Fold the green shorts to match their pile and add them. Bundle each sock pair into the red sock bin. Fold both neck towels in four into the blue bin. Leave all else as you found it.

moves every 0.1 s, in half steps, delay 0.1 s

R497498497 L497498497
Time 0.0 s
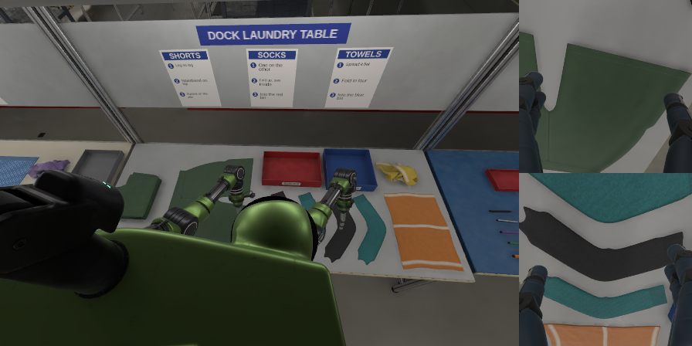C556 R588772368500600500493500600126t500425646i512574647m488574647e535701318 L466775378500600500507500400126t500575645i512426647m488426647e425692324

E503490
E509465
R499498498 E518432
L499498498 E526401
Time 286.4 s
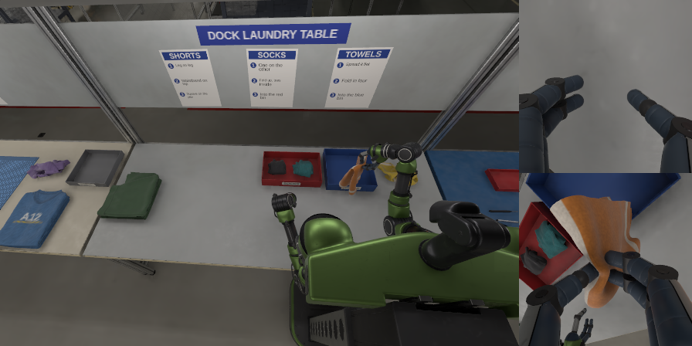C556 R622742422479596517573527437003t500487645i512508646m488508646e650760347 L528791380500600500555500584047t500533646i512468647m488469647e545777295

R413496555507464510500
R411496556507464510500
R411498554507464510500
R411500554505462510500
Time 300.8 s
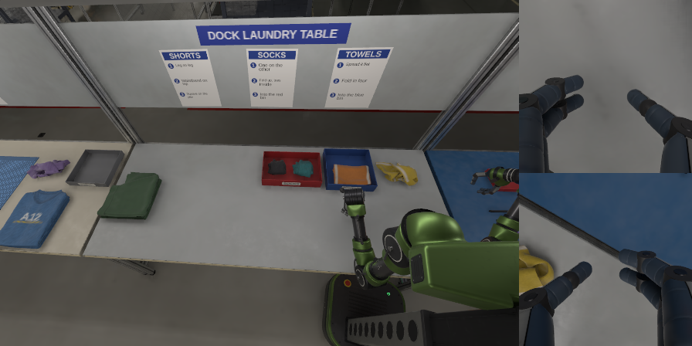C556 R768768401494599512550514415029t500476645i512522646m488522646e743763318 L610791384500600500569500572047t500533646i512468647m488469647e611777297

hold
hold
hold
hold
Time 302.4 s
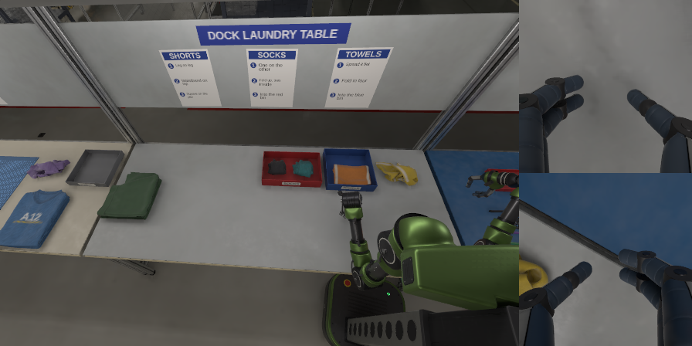C556 R768776401494599512550514415029t500476645i512522646m488522646e743771318 L610798384500600500569500572047t500533646i512468647m488469647e611785298

R463514517515466476500i500501500 L546450536t500495500i500505500
R461516518516464475500m500501500 L551448541500496500500t500495500i500505500m500505500
R459516518515462476500 L551446541500496500500t500496499
R459516518515462476500 L552450543500494498500t500490497i500507498m500507498
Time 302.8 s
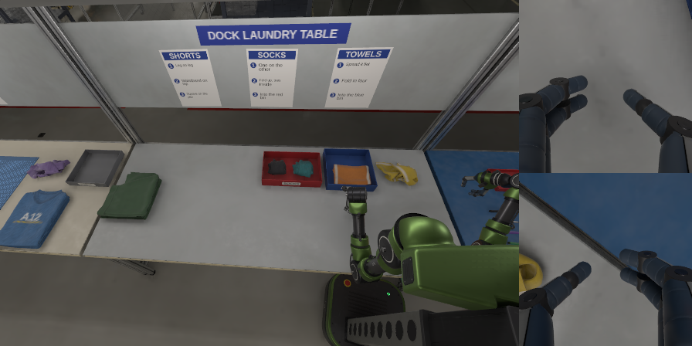C556 R763779404503598519566513426031t500475645i512523646m488524647e738773316 L617791390499600500568501574036t500527646i512474647m488474647e610785308

R459516516515460476500 L554452544t500497499i500502499m500502499
R459514516513460478500 L555458548501496498500t500502501i500500501m500500501
R458514515511458479500 L558464549502496500500i500498501m500498501
R456514515510456481500 L559472553
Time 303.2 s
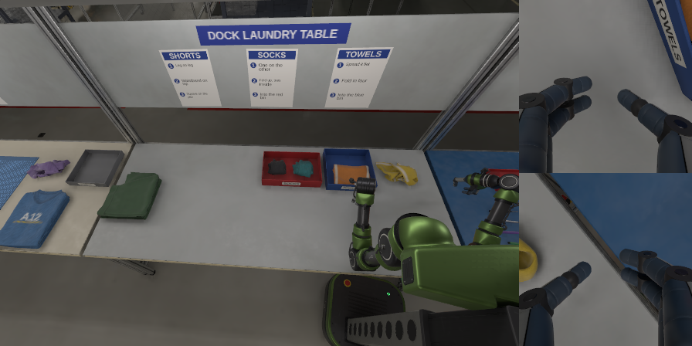C556 R757781408511595528582508444031t500475645i512523646m488524647e735775315 L626784397500600499566500575031t500524645i512476646m488476646e611783320

R456514513508456482500 L561482555500496500500
R453512512506456484500 L561490555
R453512510502456483500 L560496557
R453510510500456482500 L560498557502498500500
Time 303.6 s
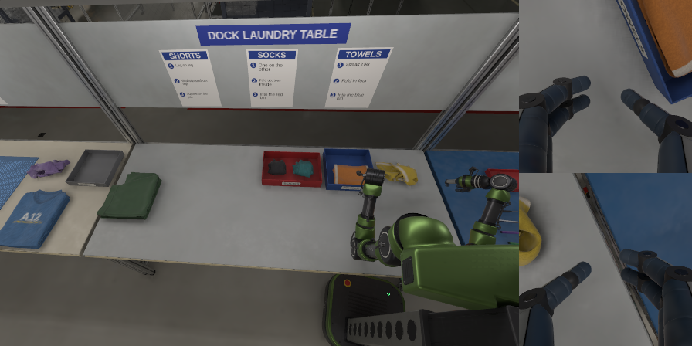C556 R750784410513593535594500466031t500475645i512523646m488524647e732775315 L636781406500600499564501577033t500526646i512476647m488476647e615781330

R452508508499456478500 L560498559
R454508507498458476500 L560498557502498500500
R454508505500460473500 L560498559
R454508505501462473500 L558498558501498498500
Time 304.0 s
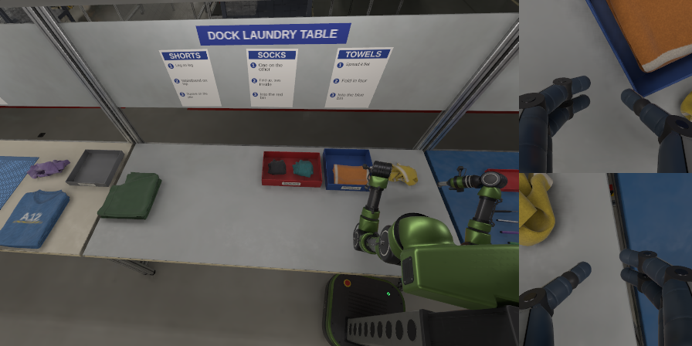C556 R742785412515591538599488489031t500475645i512523646m488524647e729775317 L646781416500600499563501577033t500526646i512476647m488476647e619778338

R454506505503462472500 L558498560502498500500
R455506503503462470500 L556498560
R455506503505462470500 L557498562502498500500
R455508503505462470500 L555498563
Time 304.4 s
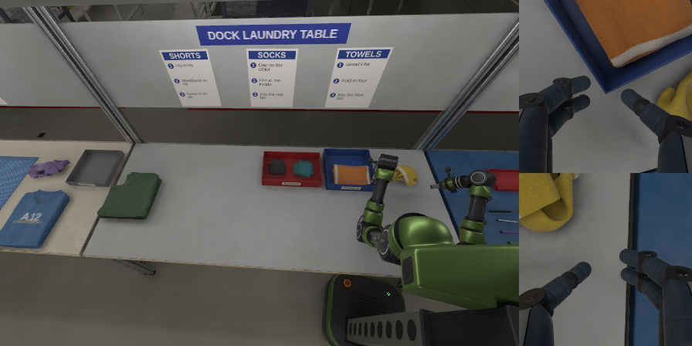C556 R735787413521588543595472510031t500475645i512523646m488524647e725775317 L656781426500600500563501578033t500526646i512475647m488476647e624773346

R453508503507462471500 L555498563
R453508503507462471500 L553498563
R451510504510462473500 L553498563
R450512506510462473500 L551498565500498500500
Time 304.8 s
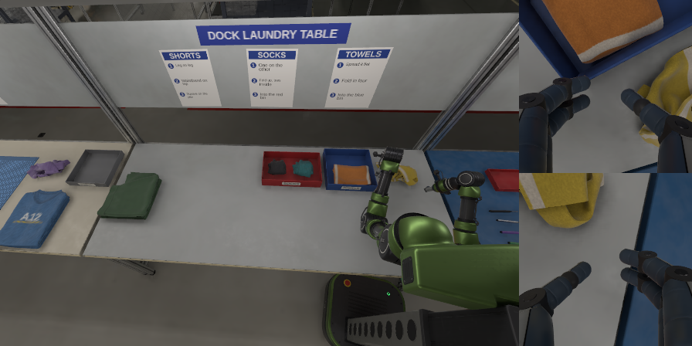C556 R728788414525582551585456529031t500475645i512523646m488524647e720776315 L665781437500600500562501578033t500526646i512475647m488476647e629768354

R446512507507462471500 L550500568
R444514508505464470500 L548504568
R440516509502468467500 L544512567
R438518509499472463500 L539520566
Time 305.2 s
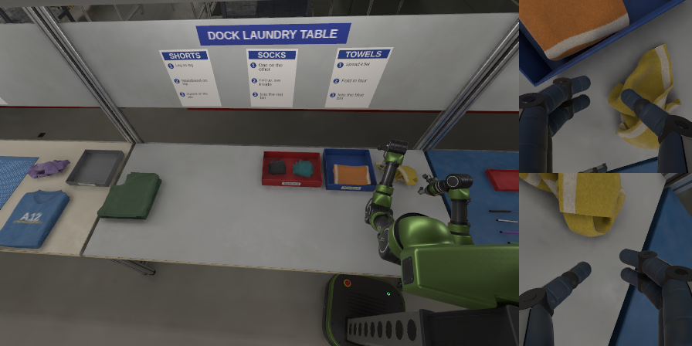C556 R720790416526576559571444541031t500475645i512523646m488524647e717777313 L672782447500600499561501579033t500526646i512475647m488476647e633762360

R435518510498476459500 L537528565
R431518511500478457500 L534534564
R429520512503480456500 L532538564
R430520509506482457500 L530538561
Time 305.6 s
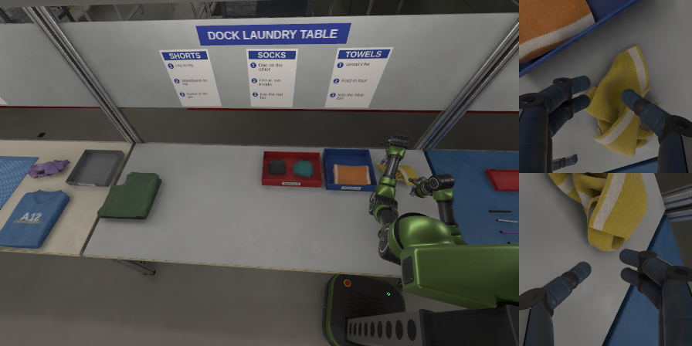C556 R709793418534569563548429552031t500475645i512523646m488524647e710777314 L679787459499600499562501579033t500526646i512475647m488476647e637752369

R448514507505488470500 L521528542
hold
hold
hold
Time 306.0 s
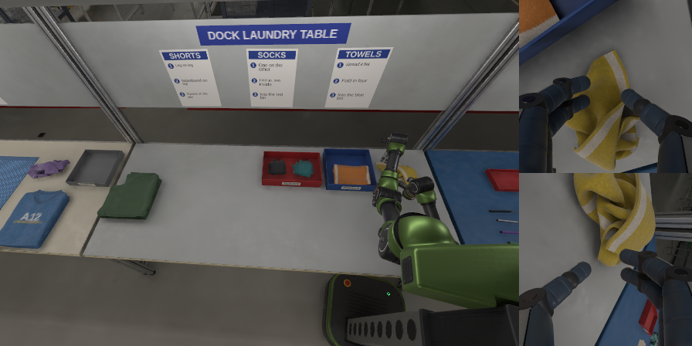C556 R701796420541562567532421553031t500475645i512523646m488524647e706777313 L682791466500600499562501579033t500526646i512475647m488476647e639746373

L500498498
hold
R502504500500498500500t500496500i500504500m500503500
R505514503500492500500
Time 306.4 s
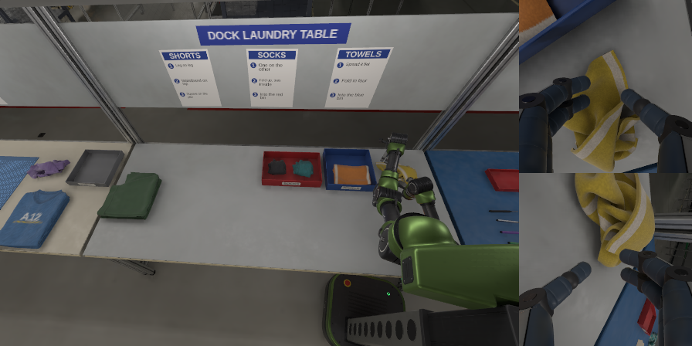C556 R701796420541562568532421553032t500475645i512524646m488524647e706777313 L682791466500600500562501579033t500526646i512475647m488476647e639746373

R506522507500488500500
R509524510500486500500
R510522514500488500500
R513520517500488500500
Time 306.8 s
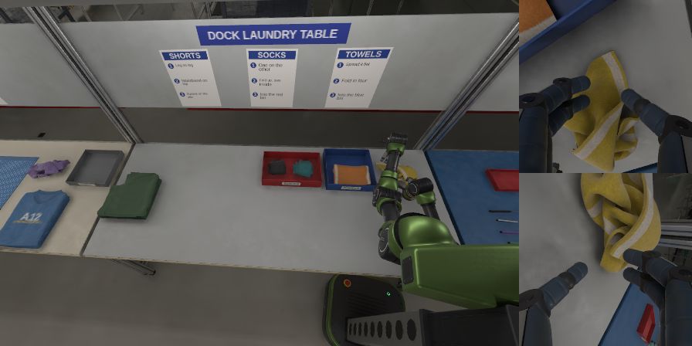C556 R702799422536562570528421555038t500472645i512527646m488527647e707777312 L682791466500600500562500579033t500526646i512475647m488476647e639746373

R514514521
R515508525502494500500
R513504528500496500500
R513500528
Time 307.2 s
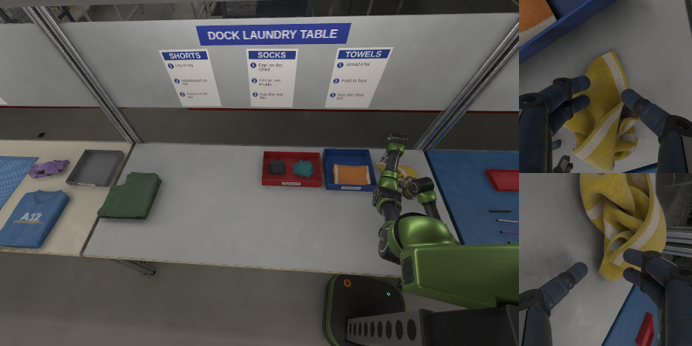C556 R704802426533561572526421556038t500472645i512527646m488527647e708776314 L682791466500600500561500579033t500526646i512475647m488476647e639746373

R513500528500498502500
R513500526
R513500528
R513498528
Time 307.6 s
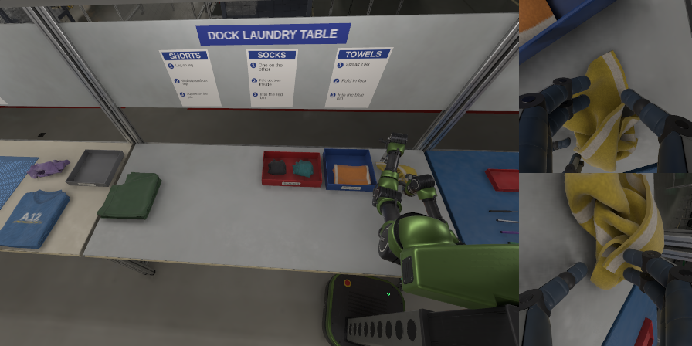C556 R706802431532562572526421556038t500472645i512527646m488527647e709775318 L682791466500600500562500579033t500526646i512475647m488476647e639747373

R512498522
R507498513
hold
hold
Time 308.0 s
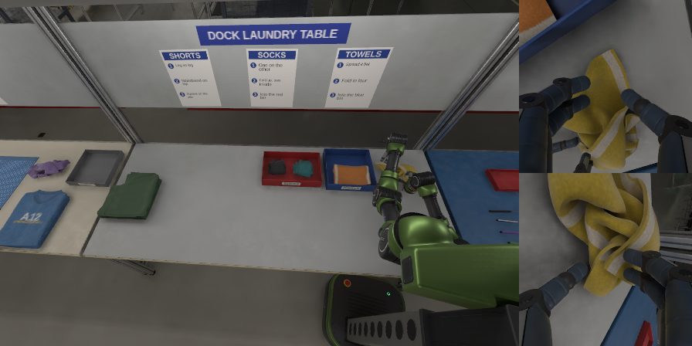C556 R708802434532562572526421556038t500472645i512527646m488527647e709773320 L682791466500600500562500579033t500526646i512475647m488476647e639747373

hold
R500496498505498497500t500496500i500504500m500505500
R500492500509498496500t500491500i500509500m500510500
R500490500513498493500
R500490500513500493500
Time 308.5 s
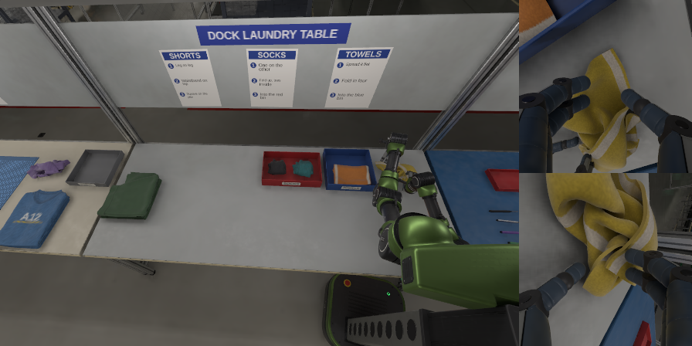C556 R708801434533559574524419554049t500466645i512532646m488533647e709774319 L682791466500600500562501579033t500526646i512475647m488476647e639747373

R500490498515500492500m500502500
R500490498515500494500
R501490498515500494500
R502490500513500495500
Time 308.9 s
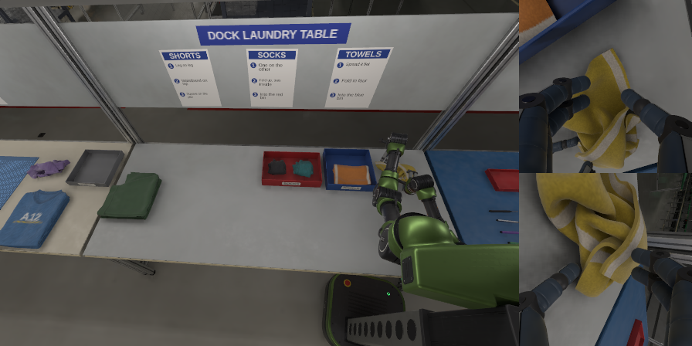C556 R708800434535552578521414547056t500463645i512536646m488536647e709776316 L682791466500600500562500579033t500526646i512475647m488476647e639747373

R501494498509500496500
R501496498
hold
R500498498502500500500
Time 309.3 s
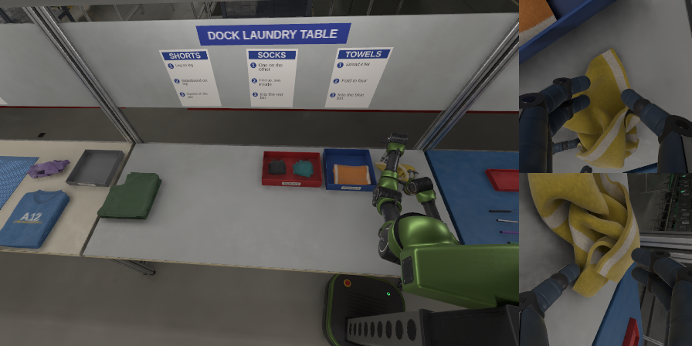C556 R708799434536547581519412543056t500463645i512536646m488536647e709776314 L682791466500600500562500579033t500526646i512475647m488476647e639746373

R500498498
hold
R499498494
R497498488
R494498483
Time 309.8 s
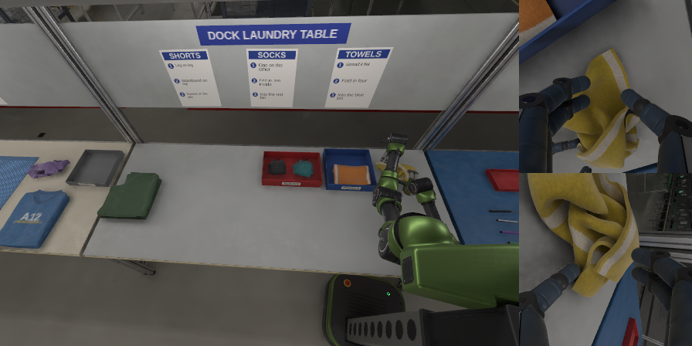C556 R708799434536547581519412543056t500463645i512536646m488536647e709777314 L682791466500600500562500579033t500526646i512475647m488476647e639746373

R493500479
R495498479500502500500
R497494480
R500488484
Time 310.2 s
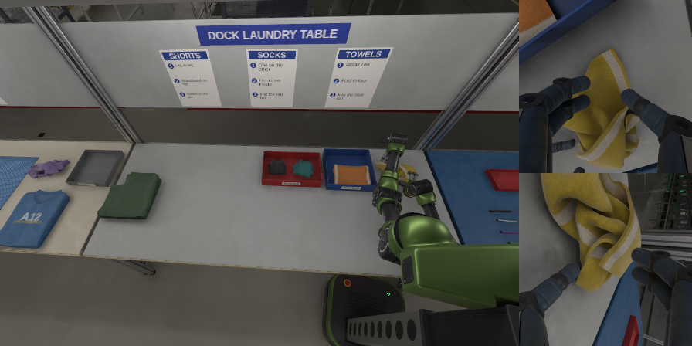C556 R707799431536547581519412543056t500463645i512536646m488536647e709778311 L682791466500600500562500579033t500526646i512475647m488476647e639747373

R501482487
R502482491
hold
hold
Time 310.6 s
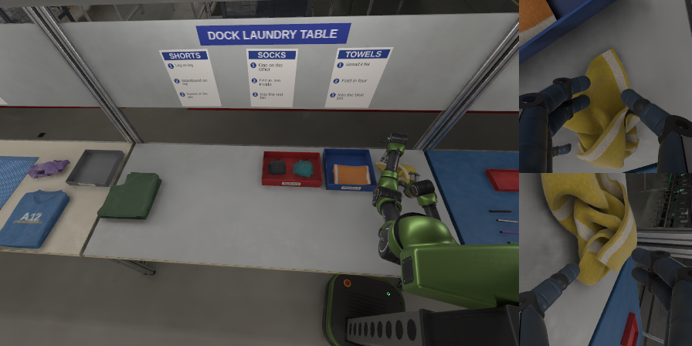C556 R707796429536547580519412543056t500463645i512536646m488536647e709778311 L682791466500600500562501579033t500526646i512475647m488476647e639746373

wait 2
R503496505
R506496515
R507494521
R506494523
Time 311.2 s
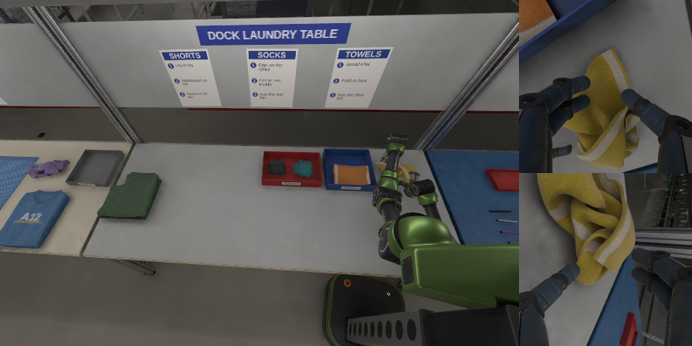C556 R708796431537547580519412543056t500463645i512536646m488536647e709777312 L682791466500600500562500579033t500526646i512475647m488476647e639746373

R506496523500498502500
R506496523
R506496523
R505496521500500500500
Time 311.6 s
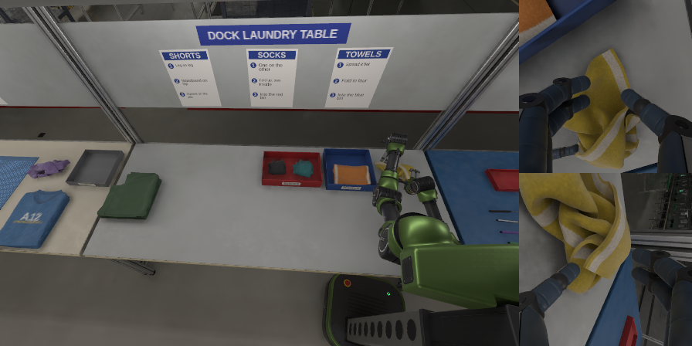C556 R709795435536547581519412543056t500463645i512536646m488536647e709776316 L682791466500600500562500579033t500526646i512475647m488476647e639747373

R505496521
R505496521
R504496516
hold
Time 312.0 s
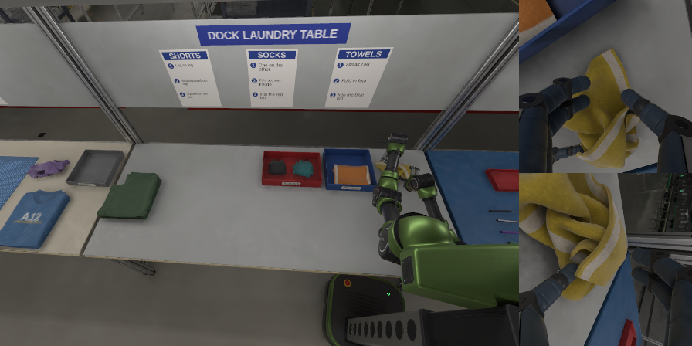C556 R710795439536547581519412543056t500463645i512536646m488536647e709774319 L682791466500600500562500579033t500526646i512475647m488476647e639747373

hold
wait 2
Rt500505500i500495500m500495500
R499500496
Rt500505500i500495500m500495500
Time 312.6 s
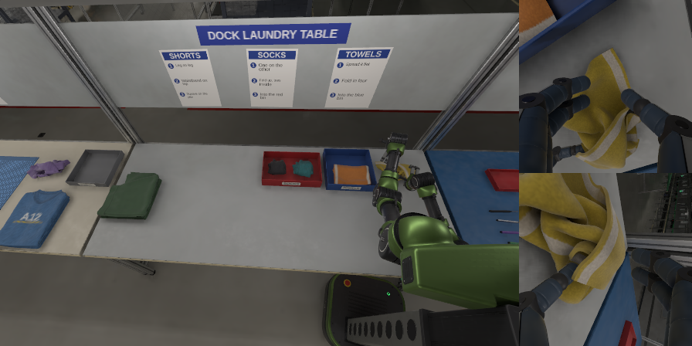C556 R710795440536547581519412543052t500465645i512534646m488534647e709774319 L682791466500600500562500579033t500526646i512475647m488476647e639747373

R499502494t500505500i500495500m500495500
R499502494t500505500i500495500m500495500
R499502494t500505500i500495500m500495500
R499502494t500505500i500495500m500495500
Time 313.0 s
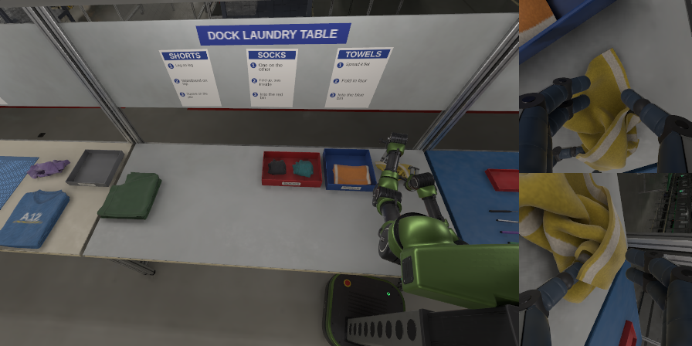C556 R710795439536547581519412543040t500471646i512528646m488528647e709774319 L682791466500600500562501579033t500526646i512475647m488476647e639747373

R499502494t500505500i500495500m500495500
R500504494t500505500i500495500m500495500
Rt500505500i500495500m500495500
R501502496t500505500i500496500m500495500
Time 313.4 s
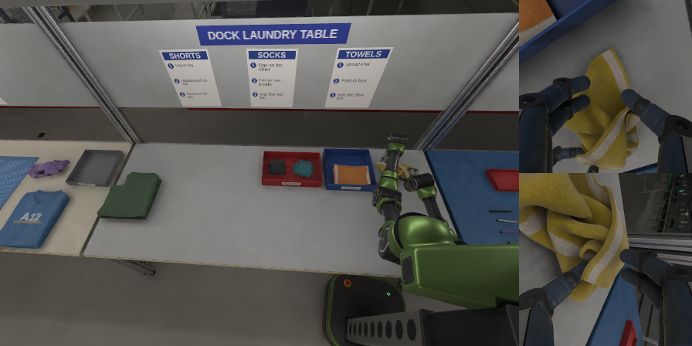C556 R710796439536547581519412543030t500476645i512523646m488523647e709774318 L682791466500600500562500579033t500526646i512475647m488476647e639747373

R499502496t500505500i500495500m500495500
R499502494t500505500i500496500m500495500
R499502494t500505500i500495500m500495500
R499502494t500505500i500495500m500495500
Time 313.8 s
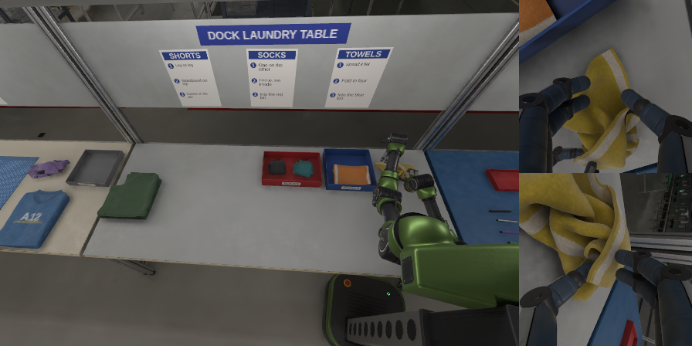C556 R709797438536547581519412543017t500482646i512517646m488517647e709775318 L682791466500600500562500579033t500526646i512475647m488476647e639747373

R499502494t500505500i500495500m500495500
R499502494t500505500i500495500m500495500
R499502494t500505500i500495500m500495500
R499502496t500506500i500495500m500494500
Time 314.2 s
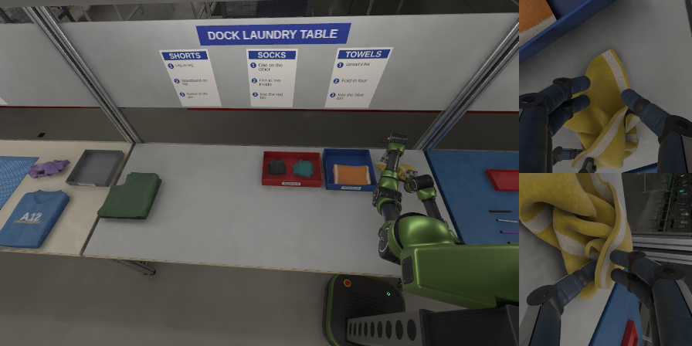C556 R709797437536547581519412543007t500488646i512512647m488511647e709775317 L682791466500600500562500579033t500526646i512475647m488476647e639747373

R499502496t500506500i500494500m500494500
Rt500507499i500494499m500493499
Rt500503499i500493499m500492499
Ri500492498m500491498
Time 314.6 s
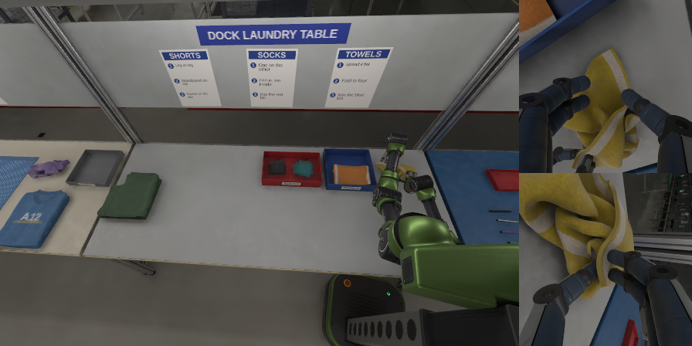C556 R709798437536547581519412543002t500490647i512510648m488509648e709775317 L682791466500600500562500579033t500526646i512475647m488476647e639747373

Ri500492499m500496498
Rt500506498i500497499m500495498
Rt500515493i500490495m500488494
Rt500524488i500484491m500481491
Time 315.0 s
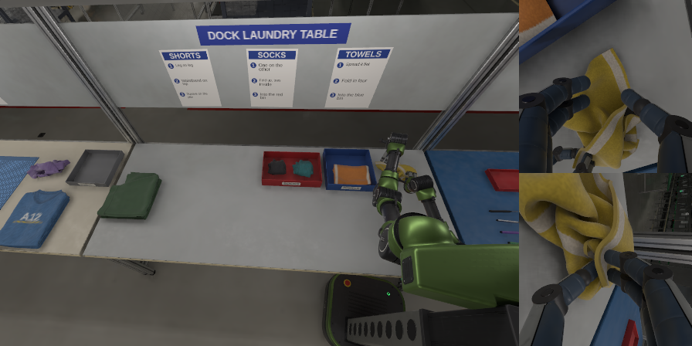C556 R709798437536547581519412543000t500489647i512507648m488507648e709775317 L682791466500600500562500579033t500526646i512475647m488476647e639747373

Rt500529483i500478488m500476487
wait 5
L500502498
L500518500
L500536500
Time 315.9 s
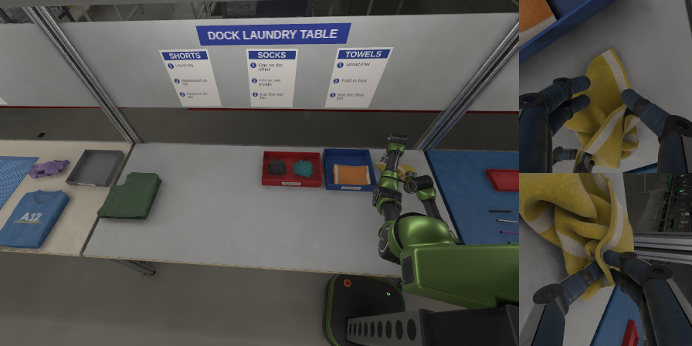C556 R709798437536547581519412543000t500491646i512506647m488506648e709775317 L682791466500600500562500579033t500526646i512475647m488476647e639746373

L500550500502500500500
L500556500
L498556500
L498554500
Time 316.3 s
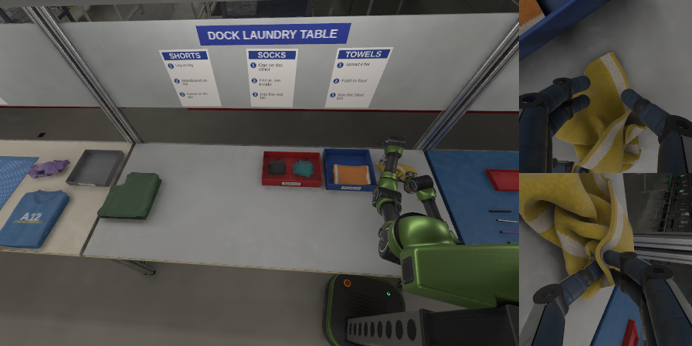C556 R709798437536547581519412543000t500491646i512506647m488506648e709775317 L683800467500600500561500579033t500526646i512475647m488476647e639747373

L498538499
L500520498
hold
hold
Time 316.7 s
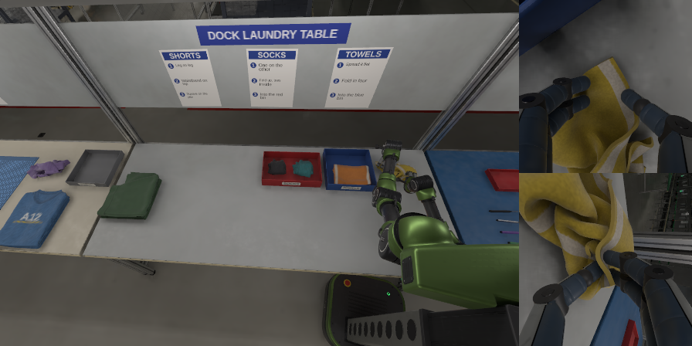C556 R709798437536547581519412543000t500491646i512506647m488506648e709775317 L682806467500600500562500579033t500526646i512475647m488476647e639747373

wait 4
L500500498
L499502496
L499504496
L500506498
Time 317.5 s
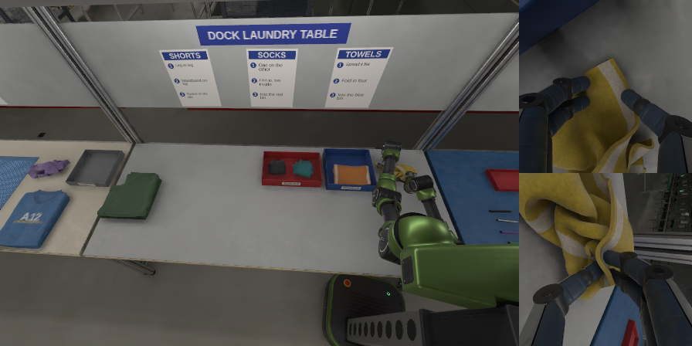C556 R709798437536547581519412543000t500491646i512506647m488506648e709775317 L682806467500600500562500579033t500526646i512475647m488476647e639747373

L500506498
L500506498
L499506496
hold
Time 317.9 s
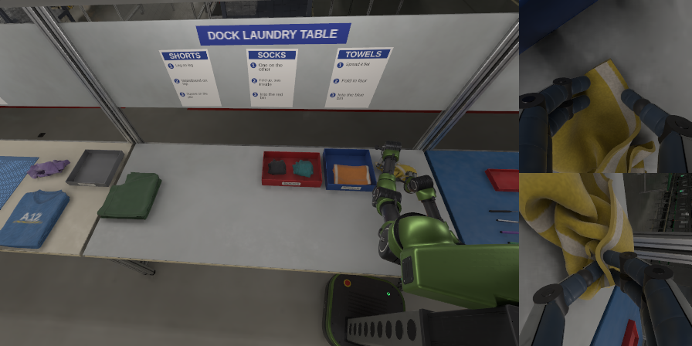C556 R709798437536547581519412543000t500491646i512506647m488506648e709775317 L682807467500600500561500579033t500526646i512475647m488476646e639747373

hold
L500502498
L500504498
hold
